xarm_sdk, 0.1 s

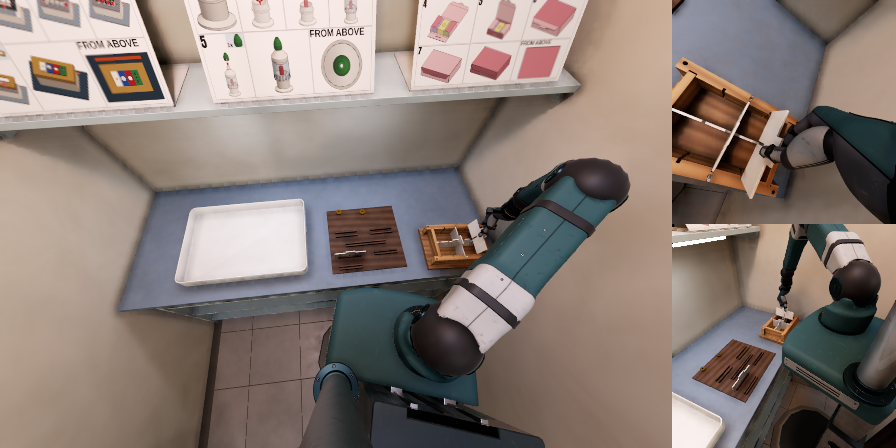R 508 -320 146, -49 -5 -87, 87 -9 -48, 0, tips 36 40 124, 20 44 119, 5 36 71. Base. Camera 4 185 964, 47 9 -88, 18 -98 0
arm.set_servo_cartesian([507.9, -319.9, 145.5, -150.9, 4.9, 86.6])
arm.set_gripper_position(0)
arm.move_thumb(36.2, 40.1, 123.7)
arm.move_index(20.4, 44.2, 118.7)
arm.move_middle(5.2, 36.2, 70.7)
base.move(0.0, 0.0, 0.0)

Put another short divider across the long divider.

arm.set_servo_cartesian([507.1, -320.3, 142.3, -151.5, 5.3, 87.0])
arm.move_thumb(34.5, 43.3, 123.0)
arm.move_index(20.2, 41.9, 117.0)
arm.move_middle(5.2, 36.2, 70.8)
